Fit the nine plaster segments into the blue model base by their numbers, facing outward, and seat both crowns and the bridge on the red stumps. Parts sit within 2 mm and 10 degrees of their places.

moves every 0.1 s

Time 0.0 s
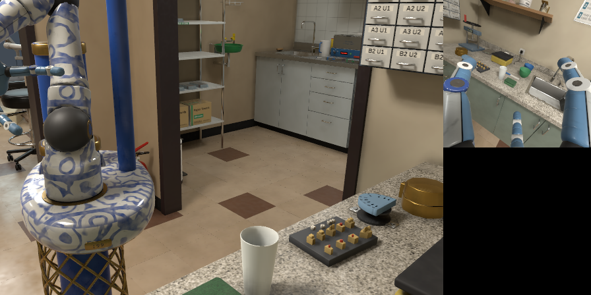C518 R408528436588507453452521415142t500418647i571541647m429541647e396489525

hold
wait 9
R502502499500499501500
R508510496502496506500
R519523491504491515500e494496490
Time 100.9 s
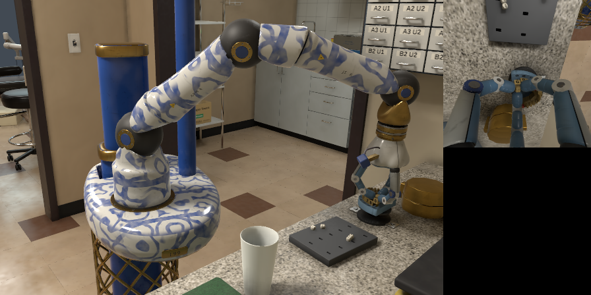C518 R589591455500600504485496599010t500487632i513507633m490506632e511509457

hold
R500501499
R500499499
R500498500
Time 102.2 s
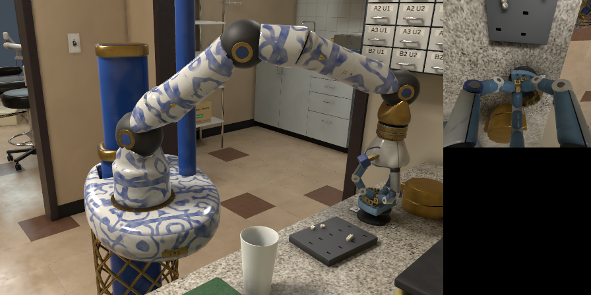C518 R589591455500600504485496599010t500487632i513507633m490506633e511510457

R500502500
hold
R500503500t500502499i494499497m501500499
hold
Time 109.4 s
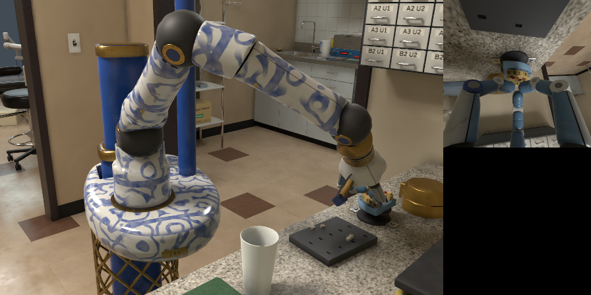C518 R582587454540578548468462587012t500485633i511507632m489508632e483506430

R476498496480506521500m494503501
R475499496479507522500t500499500m498501500
R475502496479508522500
R478507496480508519500m500499500
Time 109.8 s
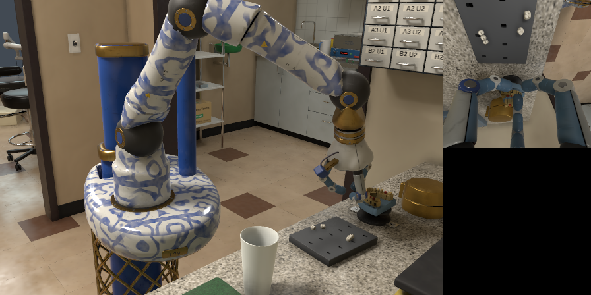C518 R570588451517597519488483598019t500483633i514508633m485510632e486495449

R481512496482506516500
R485520497485504512500
R490525499489503509500t500501500
R495520500494502505500
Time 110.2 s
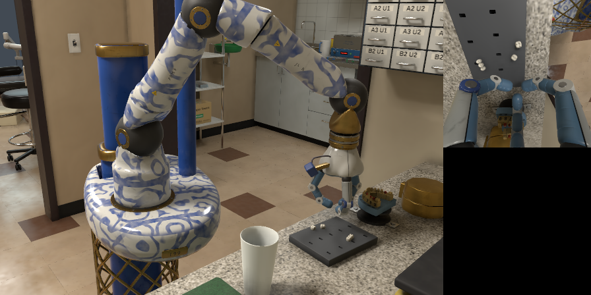C518 R564597450502600501495499600018t500483633i514508633m485509632e492495456

R498510500
R499504499
R499502500
R500501500
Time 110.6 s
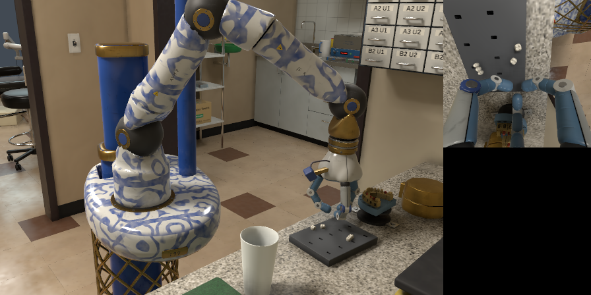C518 R564599450501600500496500600018t500484633i514508633m485509632e493496456

hold
R500500500
hold
R500499499
R502498493500496500500
R505496485500491500500
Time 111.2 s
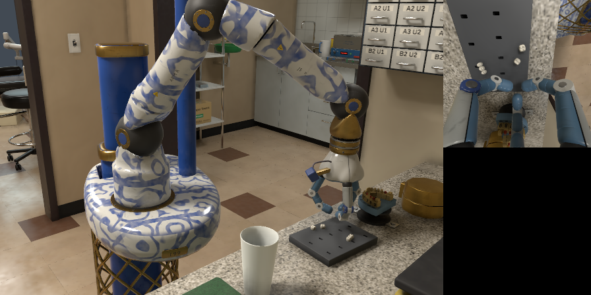C518 R565598447501600500491501600018t500484633i514508633m485509632e494496455

R508496474500486500500
R510497467500482500500
R509498471500484500500
R506499480500489500500
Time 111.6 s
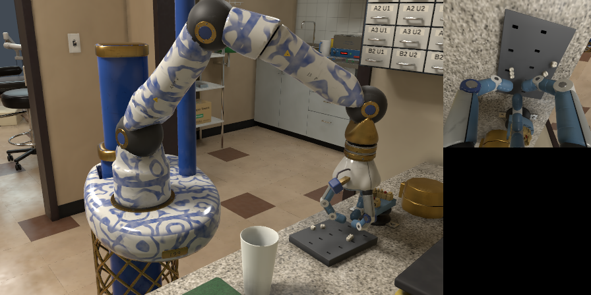C518 R569597435501600500469500595018t500484633i514508633m485509632e495500448

R503502490
R501505497
R500504500
R500502500
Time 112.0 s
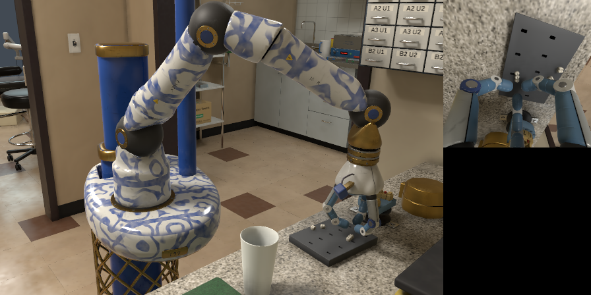C518 R569598434501600500466501594018t500484633i514508633m485509632e496502447

R500501500
hold
R500500501500499499500
hold
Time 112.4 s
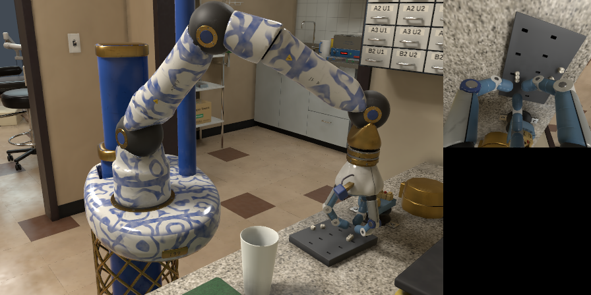C518 R569598434502600500466501594018t500484633i514508633m485509632e496502447

R499500500500500500500
hold
R499503500
R499507500500499500500
R499508500
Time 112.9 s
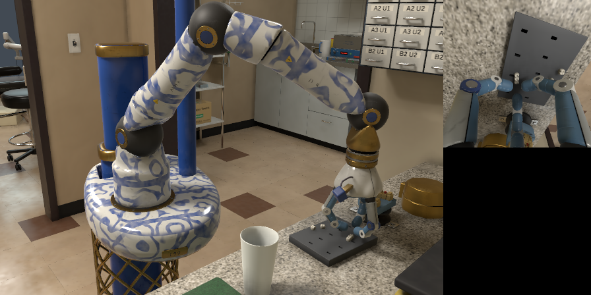C518 R569600434501600500465501594018t500484633i514508633m485509632e496502446

R500507500
R500505500
R500504500
hold
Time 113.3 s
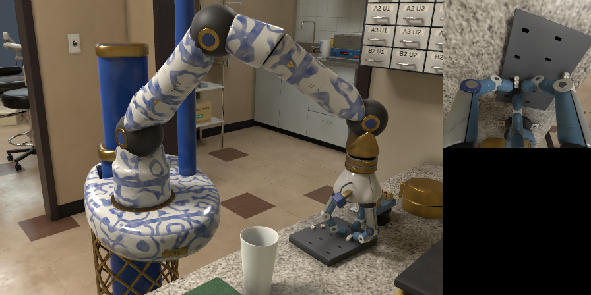C518 R569603434501600500465501594018t500484633i514508633m485509632e497503446

hold
Rt500503500i497498500m502498500
Rt500505500i495497500m504497500
R500500499t500505500
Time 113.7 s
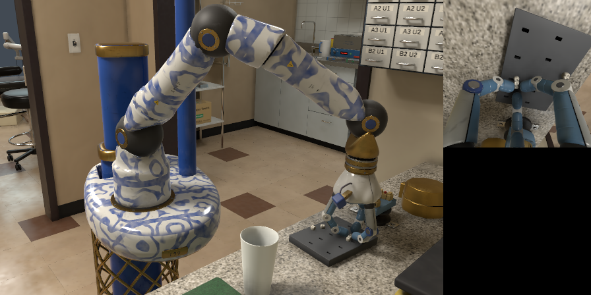C518 R569603434501600500465501594011t500487633i511506633m488507632e497503446

Rt500505500i495497500m504498500
Rt500505500i495497500m504498500
Rt500499500i500500499m504498500
Rt500499499m504498500
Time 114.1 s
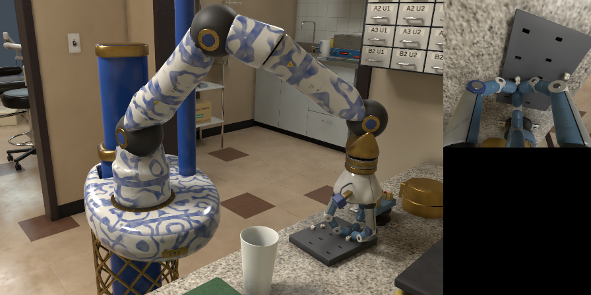C518 R569603433501600500465501594005t500489633i509506633m492505633e497503446

Rm504497500
Rt500501499i499499499m500500499
Rt500503499i497497498m501499498
hold
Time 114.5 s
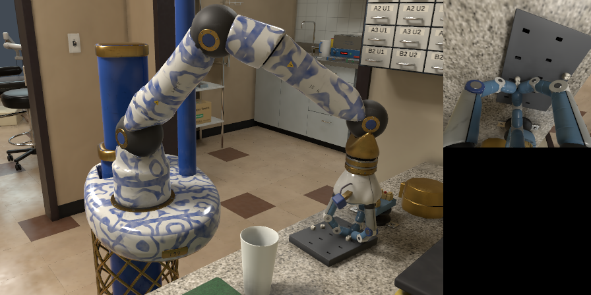C518 R569603433501600500465501594003t500490632i509506632m494503632e497503446

hold
R499498500
R499495500
R500491500
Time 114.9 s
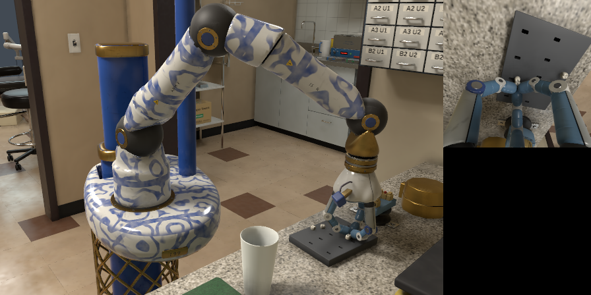C518 R569601433501600500465501594002t500490632i509505632m494503631e497503446

R501486501500501500500
R502478503500507500500
R504471506500514500500
R507471509500523500500
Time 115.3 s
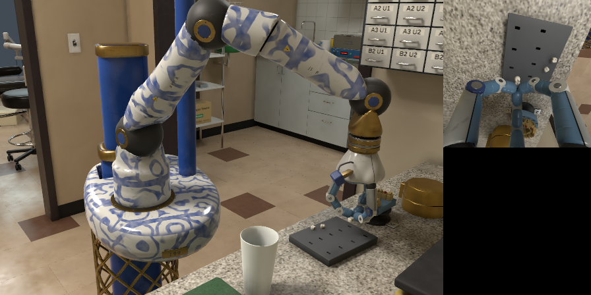C518 R570591435502600499480501598002t500490632i509505632m494503631e495500449

R510476512500532501500
R512483515500540501500
R513488518500545500500
R513493518500547500500
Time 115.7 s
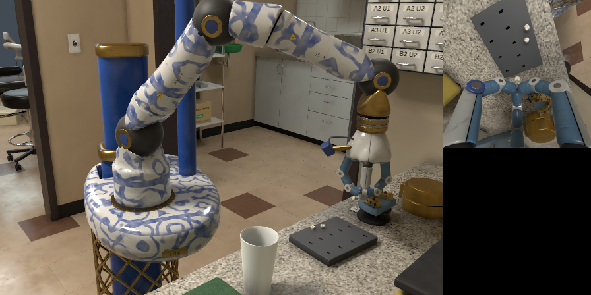C518 R575584442501600499540500591002t500490632i509505632m494503631e498499455

R513497518500547500500
R513499518500547500500e511502518
R512500518500547500500e511503518
R513500518500547499500e511504516
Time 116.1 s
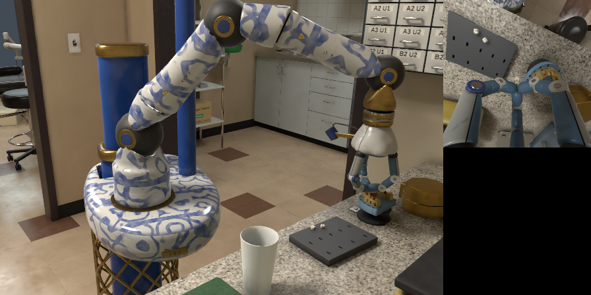C518 R581584450501600499590499543002t500490632i509505632m494503631e503500463

R513500518500546499500
R511500516500542499500
R510502514500536500500
R508502511500528500500
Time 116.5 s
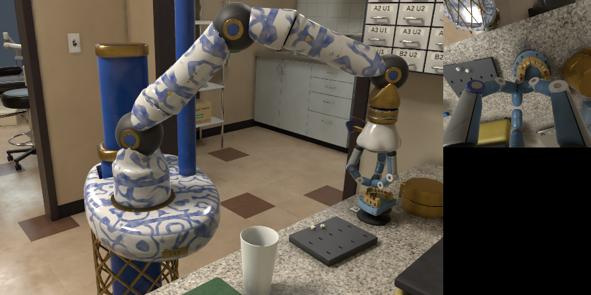C518 R586584457501600499599499485002t500490632i509505632m494503631e507502469

R505503507500519499500
R502507503500510499500
R500509501
R500508500
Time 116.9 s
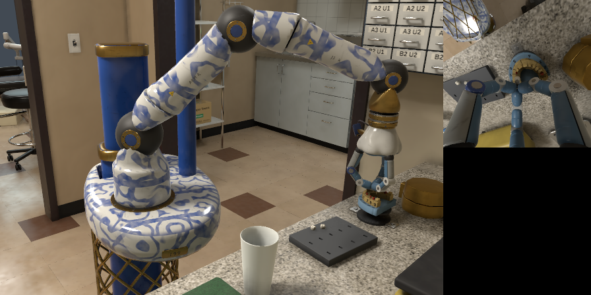C518 R587587458502600499596498472002t500490632i509505632m494503631e509503470

R500504500
hold
hold
hold
R498502500i497499499
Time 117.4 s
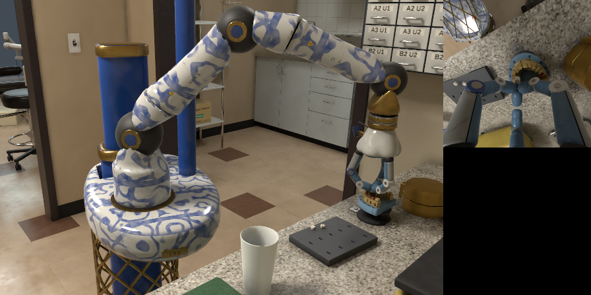C518 R587588459502600499596498472002t500490632i509505632m494503631e509503470

R498505500500499499500
R498504500
R499503500
R500502500
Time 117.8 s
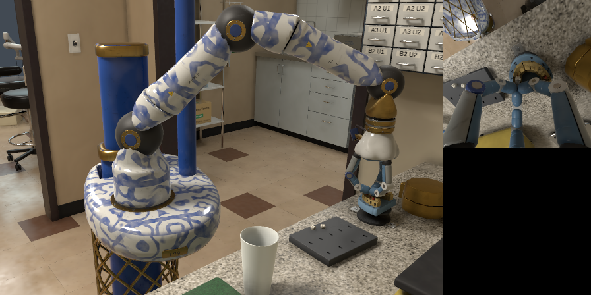C518 R586590459503600499596497473002t500490632i508506633m494503631e508503470

R500502500
R500502500
R500502500
R500502500
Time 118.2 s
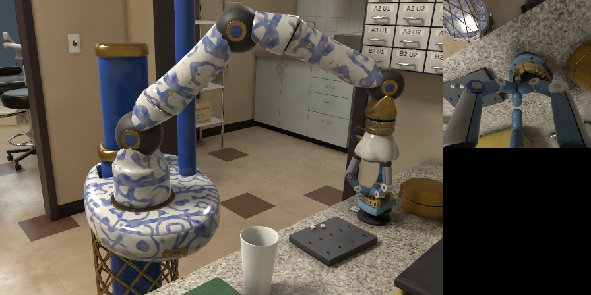C518 R586591459503600499596497473002t500490632i508506633m494503631e509503470

R500502500
hold
hold
Ri499499499
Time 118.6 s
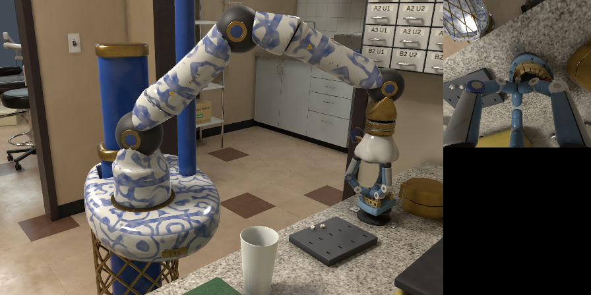C518 R586591459503600499596497473002t500490632i508506633m494503631e509503470

Rt500501500i499500500m501500500
Rt500499500i501501500m499501500
Rt500498500i502501500m498501500
Rt500497500i503501500m497501500
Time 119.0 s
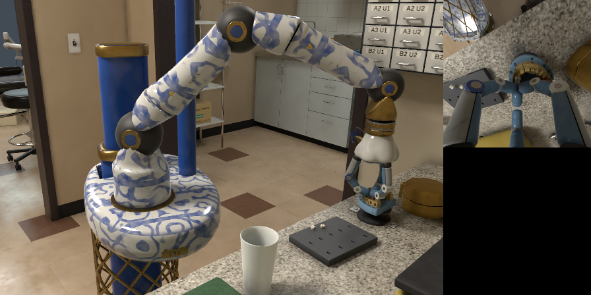C518 R586591459503600499596497473005t500489633i509507633m493504632e509503470

Rt500496500i503502500m495502500
Ri503501500m496502501
Rm497502501
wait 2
R500499500
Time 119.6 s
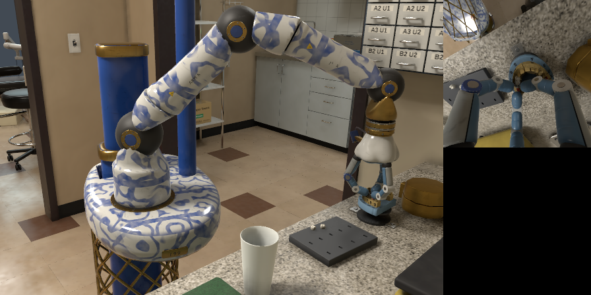C518 R586591459503600499596497473013t500486633i513508633m488507632e509503470

R500497500
R500494500
R499491500
R496491498500496501500t500499500i501500500m499501500
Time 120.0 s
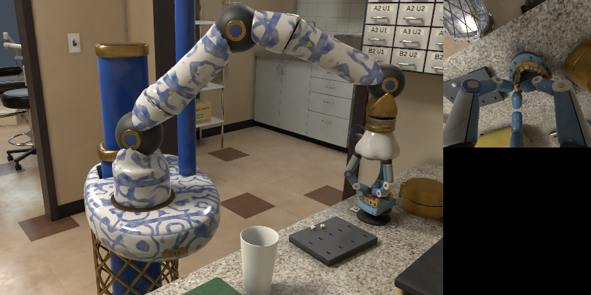C518 R586589459503600499596497473013t500486633i513508633m488507632e508503470

R490495495500489501500
R483498490500479502500m499501500
R474498486501469503500
R467499483501460503500
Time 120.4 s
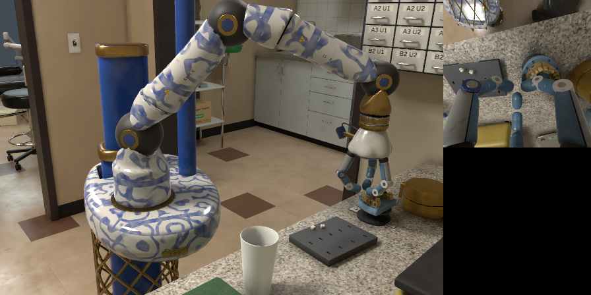C518 R579587455500600500600500503015t500485632i513508633m487508632e503499467

R461501479502453504500
R460504479502452504500
R465509481503456504500
R471514485502464504500
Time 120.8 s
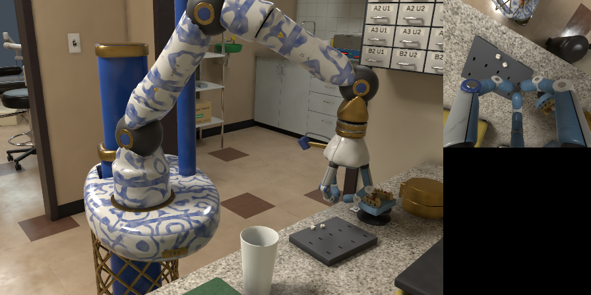C518 R563590446495600500575503566015t500485632i513508633m487508632e493494461

R479521489502474503500
R487521494501484502500
R495514497
R499506499500499500500
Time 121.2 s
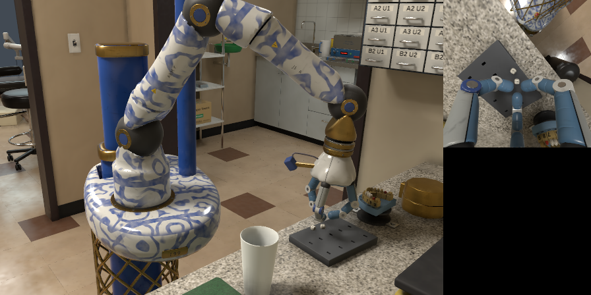C518 R556598443492600500554504584015t500485632i513508633m487508632e493495458

R500503500
hold
hold
hold
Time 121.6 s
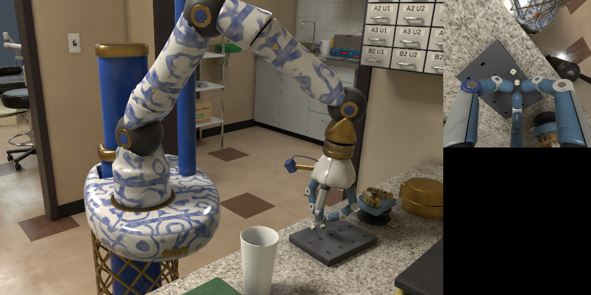C518 R556598443493600500555504584015t500485632i513508633m487508632e493495457

R499503500
R499507500500501500500
R500509500
R500508500
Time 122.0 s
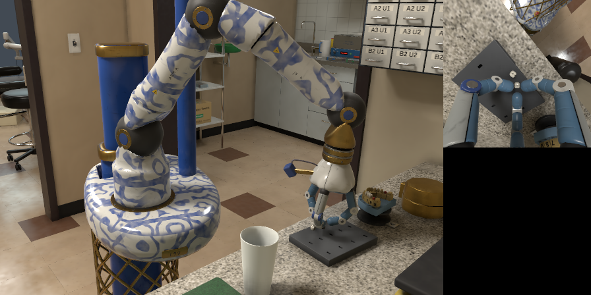C518 R556601443493600500555504583015t500485632i513508633m487508632e494496457

R500506500
R500504500
hold
hold
Rt500503500i497498500m502499500
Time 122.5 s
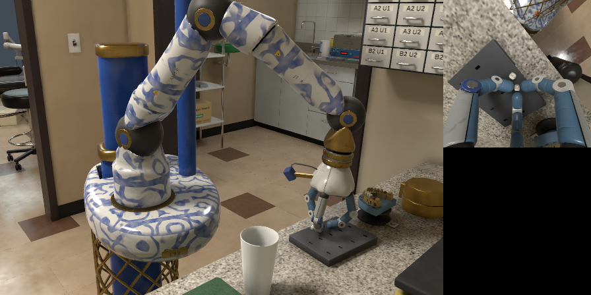C518 R556603443493600500555504583015t500485632i513508633m487508632e495496456

Rt500505500i495497500m504497500
Rt500505500
Rt500505500i495497500m504497500
Rt500502500i495497499m504498500
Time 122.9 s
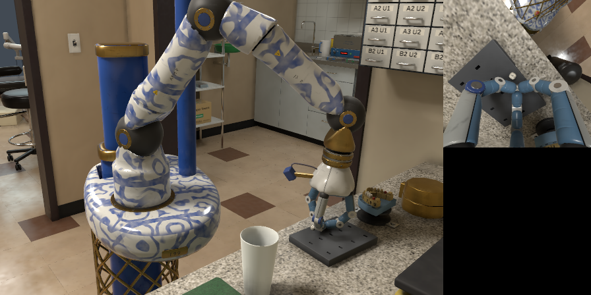C518 R556603443493600500555504583005t500490633i509505633m491505633e495496457

Rt500500499i499499499m501500500
Rt500502498i497498497m503499497
hold
hold
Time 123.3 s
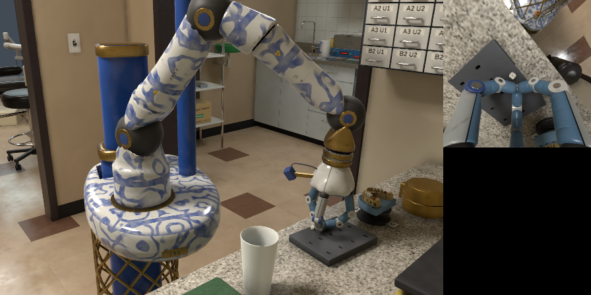C518 R556603443493600500555504583005t500490632i509505633m491505633e495496457

Rm503498498
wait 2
R500498500
R500495500
R500491500
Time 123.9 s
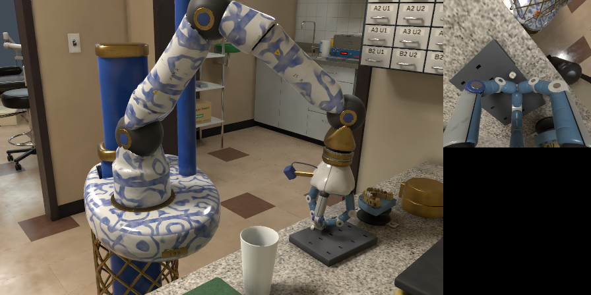C518 R556602443493600500555504583004t500490632i508505633m491505633e494496457

R500487500500499500500
R506478503500496500500
R514470506500493500500e499497508
R523471511500488500500
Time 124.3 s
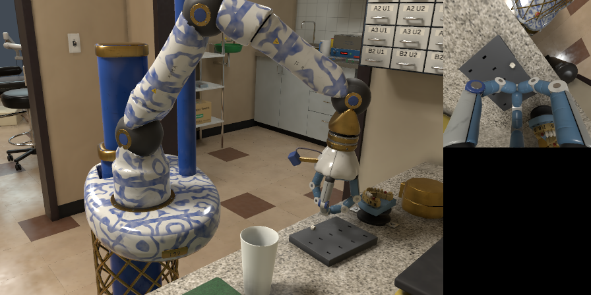C518 R559593444493600499550504586004t500490632i508505633m491505633e493494459

R531477515500484500500
R539483517500480500500
R542489519500478500500
R540495519500479500500
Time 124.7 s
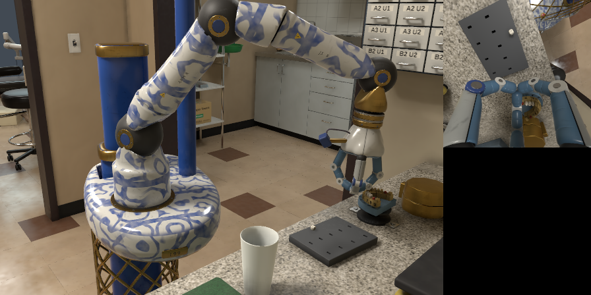C518 R575584451493600497524504597004t500490632i508505633m491505633e502500460

R534499517500482500500
R526502513500486499500
R518504508500490499500
R509507504
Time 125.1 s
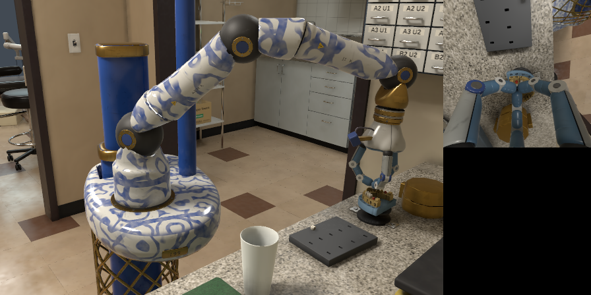C518 R587585457493600496503504600004t500490632i508505633m491505633e511508461

R502509501
R500507500
R500504500
R500502500
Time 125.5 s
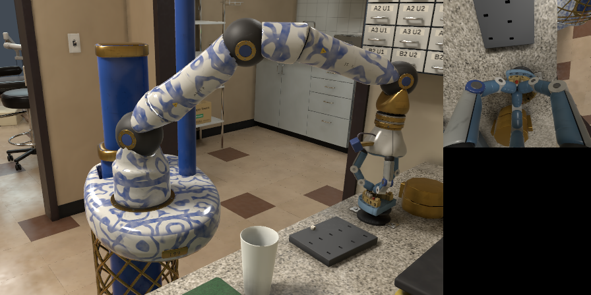C518 R587588457494600496502504600004t500490632i508505633m491505633e512509461

hold
hold
hold
R499502500
R499504500500501500500
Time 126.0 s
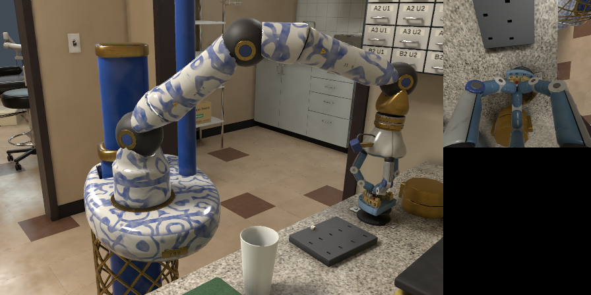C518 R587588457494600496502504600004t500490632i508505633m491505633e512509461

R500504499
R500503500
R500503500
hold
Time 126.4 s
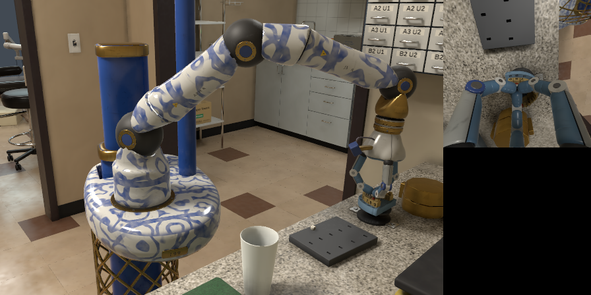C518 R587590457494600496503504600004t500490632i508505633m491505633e512509461

R500501500i498498499m503497497
R500501500
R500501500
hold
